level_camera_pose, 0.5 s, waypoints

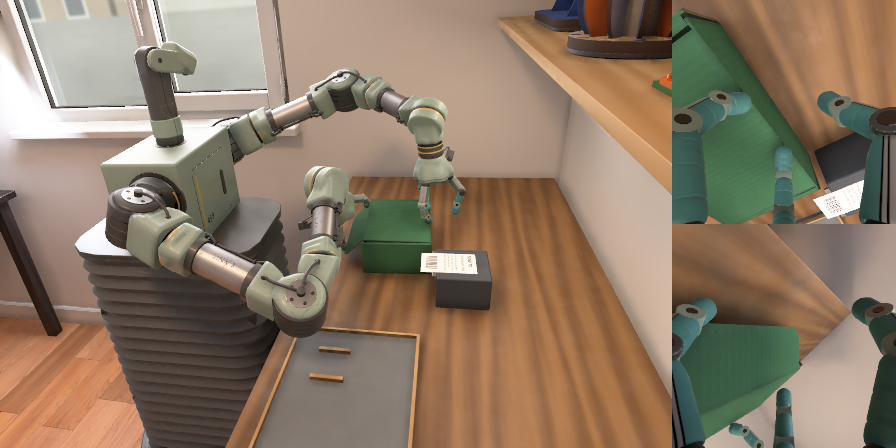R -22 541 1080, 11 70 71, 2 -71 70, 129, tips 0 -72 147, 63 37 147, -63 36 147. L 215 524 1056, 11 99 -2, 98 -12 -15, 67, tips 0 42 146, 35 -21 146, -36 -21 146. Base. Camera 622, -3 46 89, 100 7 0
R495635520511570571502429570129t500500500i500500500m500500500 L554631514511599498598488485067t500500500i500500500m500500500 B500500500

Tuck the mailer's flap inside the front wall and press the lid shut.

R499632519511570571501429570131t500497499i499500500 L554633514512599498598488485070i503500502m498500502
